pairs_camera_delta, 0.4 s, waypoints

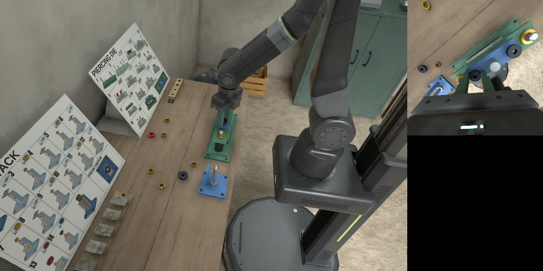R 72 -56 988, -6 71 70, 68 -49 55, 27. Base. Camera 775, 6 -71 -70

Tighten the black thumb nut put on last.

position x=+0 y=+0 z=+0 rotation rx=+0.1 ry=-1.6 rz=-1.6 grip=-27 | base forward=+0 left=+0 turn_left=+0.0
